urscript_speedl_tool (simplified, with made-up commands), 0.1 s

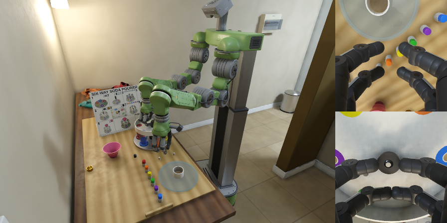R -123 587 972, 0 100 3, -60 2 -80, 20, tips 19 -20 131, 18 16 131, -18 7 127, -18 -6 127. L -29 527 655, 0 100 0, -36 0 -93, 17, tips 19 16 147, 18 -16 146, -18 -16 147, -18 16 147. Base. Camera 719, -1 46 89, 100 1 0

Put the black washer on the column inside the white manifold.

right: speedl(in_tool([-0.002, 0.005, 0.015, 0.00, 0.00, 0.00]), a=5)
right: rq_move(244)
right: set_thumb([0.000, 0.000, 0.000])
right: set_index([0.000, 0.000, 0.000])
right: set_middle([0.000, 0.000, 0.000])
right: set_ring([0.000, 0.000, 0.000])
left: speedl(in_tool([0.000, 0.000, 0.000, 0.00, 0.00, 0.00]), a=5)
left: rq_move(221)
left: set_thumb([0.000, 0.000, 0.000])
left: set_index([0.000, 0.000, 0.000])
left: set_middle([0.000, 0.000, 0.000])
left: set_ring([0.000, 0.000, 0.000])
set_base([0.000, 0.000, 0.00])
